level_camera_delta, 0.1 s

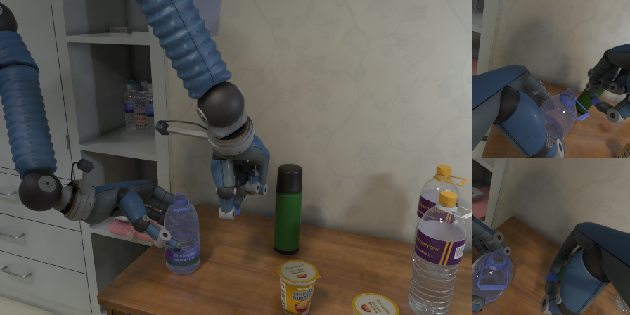R 0 432 863, 1 100 -1, 33 0 94, 8, tips 29 50 176, 32 97 178, 11 72 102, -19 68 90. L -128 488 869, 80 57 -19, -23 0 -97, 72, tips 27 -25 198, 37 -123 200, 7 -124 200, -22 -118 194. Camera 583, 0 33 94, 100 -1 0

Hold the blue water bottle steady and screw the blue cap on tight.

R487486501501473502492t501505498i501495498m500500500r500500500 L500500500500500500486t500490499i500504499m500504500r500500500
